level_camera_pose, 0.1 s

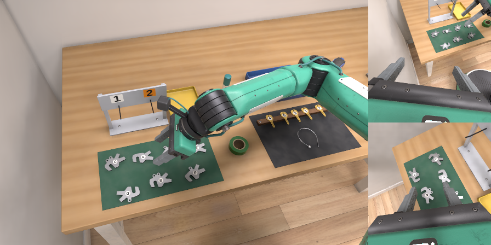R -47 598 341, -61 79 -2, 0 3 100, 59. L -261 479 54, 7 67 74, 97 13 -20, 110. Camera 735, 2 81 58, 100 -3 0
R488649335439579498500503600059 L435620263507567574597513480110

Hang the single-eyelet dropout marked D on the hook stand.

R481656328442581497498502600056
